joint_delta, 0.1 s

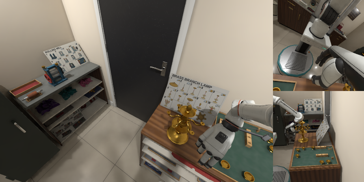R joints 2 16 115 -21 102 161, 399 12 936, 1 1 -100, -94 33 0, 50, tips 22 31 177, 34 102 178, 9 103 178, -14 57 94, -30 55 85. Torso joints 517. Base. Camera 12 201 1591, 63 40 -66, 53 -85 0

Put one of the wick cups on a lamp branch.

R547568443492486496499t500500500r500500500l500500500 B500500500
